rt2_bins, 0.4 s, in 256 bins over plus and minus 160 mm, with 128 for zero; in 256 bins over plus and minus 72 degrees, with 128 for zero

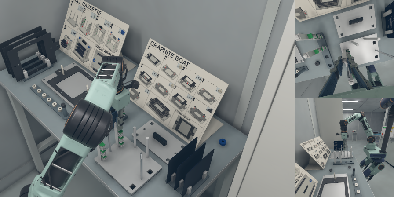R 422 179 148, -1 0 -100, 13 -99 0, 17. Base. Camera -15 -565 1135, 44 56 -70, 79 -61 1

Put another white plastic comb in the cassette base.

0 128 128 127 128 128 128 177 128 128 128
